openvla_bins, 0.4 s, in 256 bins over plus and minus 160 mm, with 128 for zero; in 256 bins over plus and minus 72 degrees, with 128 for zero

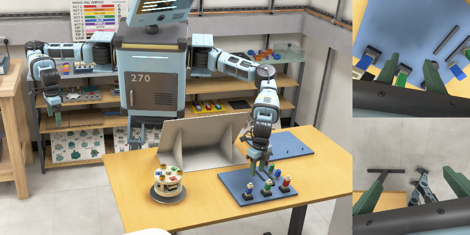R -567 5 1852, -4 89 45, -55 -39 74, 110. L 352 234 1736, -2 90 44, 79 -26 56, 44. Base. Camera 1074, 2 -89 -45

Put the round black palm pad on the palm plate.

128 128 128 128 128 128 255 180 135 142 129 120 124 103 128 128 128
